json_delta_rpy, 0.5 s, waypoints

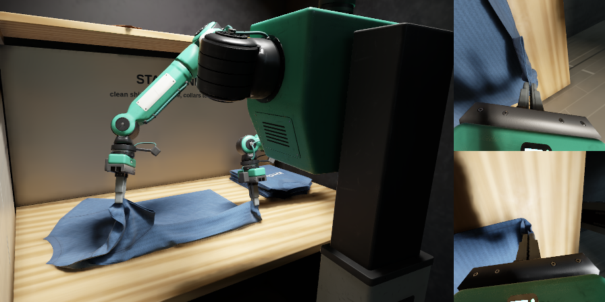R 414 -51 79, -31 -3 -95, -94 -12 31, 2. L 386 419 165, -33 15 -93, -84 40 37, 4. Base. Camera -488 525 493, 87 -44 -21, -44 -90 4

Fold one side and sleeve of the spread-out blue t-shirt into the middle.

{"right": {"position": {"x": 19.9, "y": 3.0, "z": -14.6}, "rotation": {"roll": -0.9, "pitch": 8.2, "yaw": 0.0}, "grip": 0.00}, "left": {"position": {"x": 50.2, "y": 4.1, "z": -41.1}, "rotation": {"roll": 3.4, "pitch": 6.4, "yaw": 0.3}, "grip": 0.06}}
